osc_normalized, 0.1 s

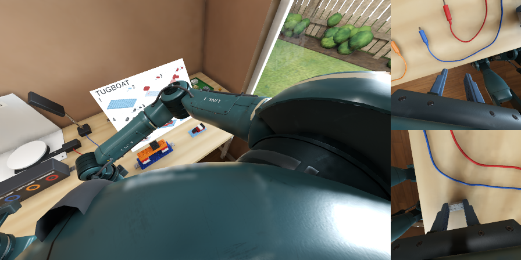R 362 99 797, -1 0 -100, 97 26 -1, 31. L 295 299 869, 0 -2 -100, -52 -85 2, 38. Base. Head -37 54. Camera 88 -45 1349, 47 -36 -80, -61 -79 0

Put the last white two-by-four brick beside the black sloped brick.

[-0.016, -0.011, 0.032, 0.000, 0.000, 0.000, 1.00, 0.000, 0.000, 0.000, 0.000, 0.000, 0.000, 0.31, 0.000, 0.000, 0.000, 0.000, 0.000]
